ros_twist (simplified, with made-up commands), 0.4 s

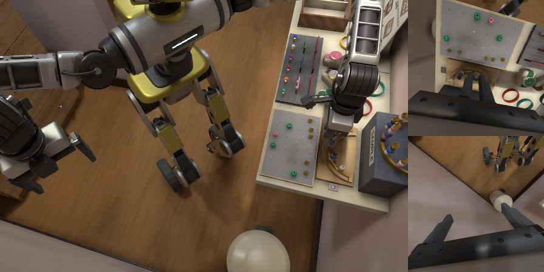R 252 -392 271, 0 0 -100, 0 100 0, 110. L 468 200 111, 0 -1 -100, -63 78 -1, 14. Base. Camera 627 -238 812, -43 20 -88, 56 82 -9

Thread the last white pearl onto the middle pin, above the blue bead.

right_twist: {linear: {x: 0.000, y: 0.000, z: 0.000}, angular: {x: 0.00, y: 0.00, z: 0.00}}
right_gripper: {position: 0.110}
left_twist: {linear: {x: 0.045, y: 0.024, z: 0.035}, angular: {x: 0.00, y: 0.00, z: 0.00}}
left_gripper: {position: 0.011}
cmd_vel: {linear: {x: 0.000, y: 0.000}, angular: {z: 0.000}}
